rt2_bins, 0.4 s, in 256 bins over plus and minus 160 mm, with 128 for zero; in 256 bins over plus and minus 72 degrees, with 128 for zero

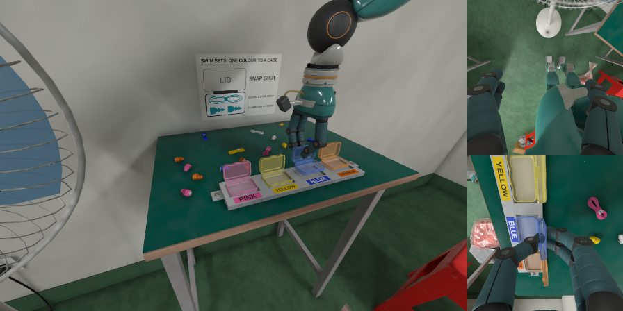R 302 -427 51, -1 -1 -100, 91 -41 0, 0, tips 0 -8 145, 12 6 146, -12 6 147. L 259 169 317, -1 0 -100, 0 -100 0, 126, tips 0 75 145, 12 -74 147, -12 -74 147. Base. Head -45 31. Camera 172 -64 246, 61 -61 -51, -71 -71 0

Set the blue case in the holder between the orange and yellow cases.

0 128 128 121 128 128 128 255 128 128 128 128 128 128 128 128 128 128 128 128 128 128 128 0 128 128 128 128 128 128 128 128 128 128 128 128 128 128
